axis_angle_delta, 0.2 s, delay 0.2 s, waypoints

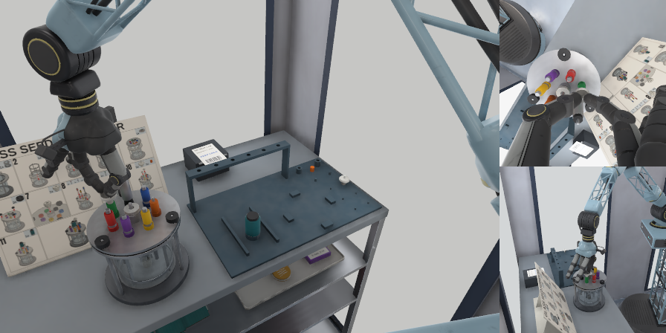R 589 497 257, 2 3 -100, 57 82 4, 2, tips 0 -14 174, 30 124 158, 0 12 176, -30 122 159. Camera 2 285 690, 81 -12 -58, -16 -99 -1

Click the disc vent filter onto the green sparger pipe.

position: 0.0 0.0 -1.5; rotation: 0.02 1.00 0.00 0.2; gripper: 3.2; thumb: 0.0 -1.6 0.7; index: 0.0 0.0 0.0; middle: 0.0 1.4 0.6; ring: 0.0 0.2 -0.2
